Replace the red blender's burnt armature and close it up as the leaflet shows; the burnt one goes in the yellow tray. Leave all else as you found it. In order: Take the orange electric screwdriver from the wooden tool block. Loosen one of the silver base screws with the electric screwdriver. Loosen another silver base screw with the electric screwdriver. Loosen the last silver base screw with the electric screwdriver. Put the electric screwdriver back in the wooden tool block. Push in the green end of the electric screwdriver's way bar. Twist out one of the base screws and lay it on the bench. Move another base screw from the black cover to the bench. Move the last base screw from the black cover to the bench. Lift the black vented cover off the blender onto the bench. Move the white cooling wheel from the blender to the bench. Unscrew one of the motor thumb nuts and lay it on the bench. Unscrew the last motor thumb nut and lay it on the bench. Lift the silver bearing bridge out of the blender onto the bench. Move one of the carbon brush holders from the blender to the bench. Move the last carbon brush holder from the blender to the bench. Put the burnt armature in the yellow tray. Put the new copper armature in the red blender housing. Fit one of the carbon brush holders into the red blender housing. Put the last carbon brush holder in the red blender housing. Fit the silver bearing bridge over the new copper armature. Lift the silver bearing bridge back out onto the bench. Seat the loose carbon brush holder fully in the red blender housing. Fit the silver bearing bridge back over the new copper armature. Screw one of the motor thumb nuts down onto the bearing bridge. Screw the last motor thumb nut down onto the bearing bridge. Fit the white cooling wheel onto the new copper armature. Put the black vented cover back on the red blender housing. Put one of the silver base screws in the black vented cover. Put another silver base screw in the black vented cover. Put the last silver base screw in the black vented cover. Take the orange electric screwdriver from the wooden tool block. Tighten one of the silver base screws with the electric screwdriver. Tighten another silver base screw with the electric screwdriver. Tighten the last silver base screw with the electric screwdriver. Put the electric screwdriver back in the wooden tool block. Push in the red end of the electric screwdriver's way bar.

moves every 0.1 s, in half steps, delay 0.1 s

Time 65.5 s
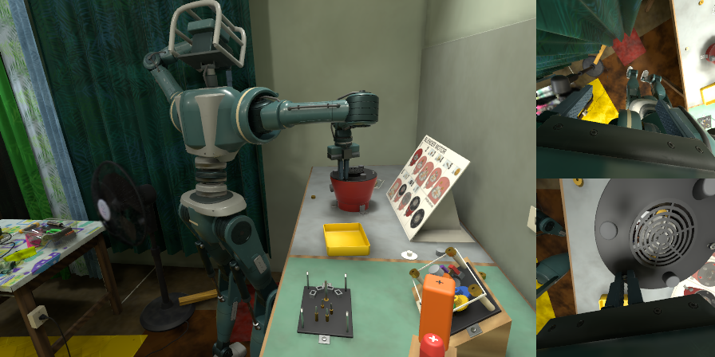C518 R566603538500600500597500526008e562530465 L446512622499600500568501427110e375479624

R500500500500378500500e499496498
R500500500500380500500
R498498501500388500500
R500498500500426500500
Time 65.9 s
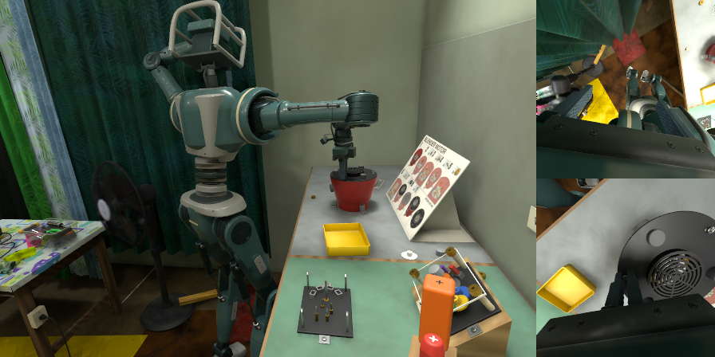C518 R566603538500600500534500594008e562530465 L446512622499600500568501427110e375479624

R500498500
hold
hold
R500494500
R500488500
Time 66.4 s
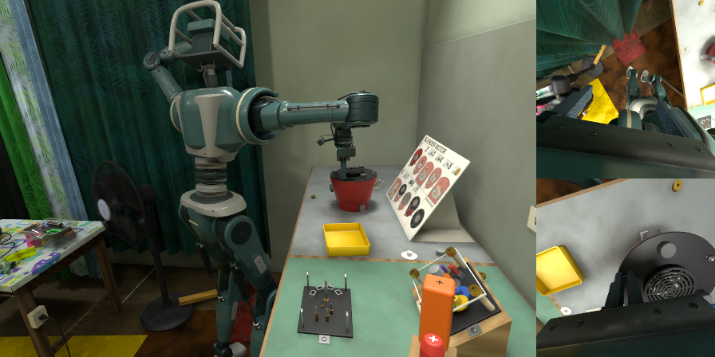C518 R566603538500600500522500598008e562530465 L446512622499600500568501427110e375479624

R500484500
R499482498
R491482494500508500500
R480482484498518501500
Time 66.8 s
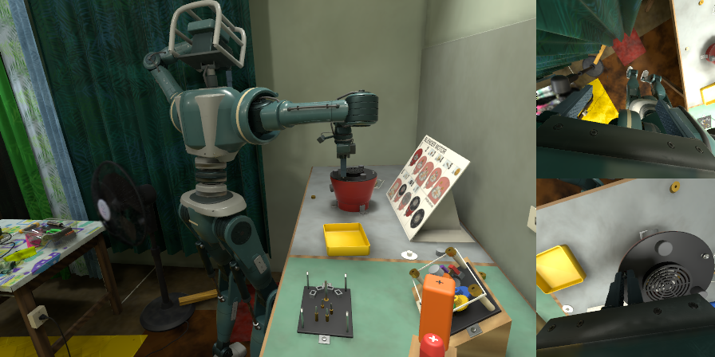C518 R566600538500600500522500598008e562530464 L446512622499600500568501427110e375479624

R462494468498532501500
R445510453500546500500
R439540447500556500500
R442568452501560502500
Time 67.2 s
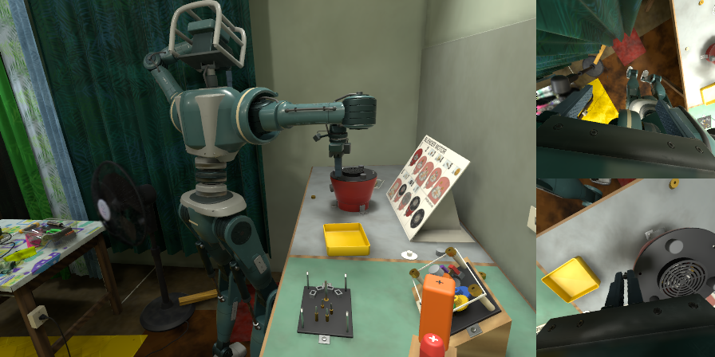C518 R559599532500600500543500590008e558531458 L446512622499600500568501427110e375479624

R455590465501562502500
R471600478500562500500
R484606487500560500500
R490602492500558500500
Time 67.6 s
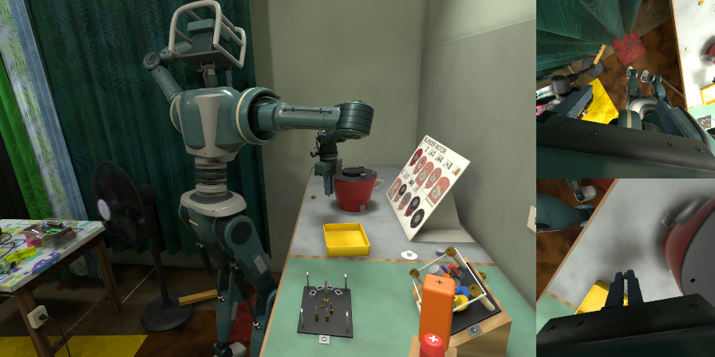C518 R549616524500600500577500563008e555535454 L446512622499600500568501427110e375479624

R495584496500548500500
R497560499502534499500
R499542498502520499500
R500528500
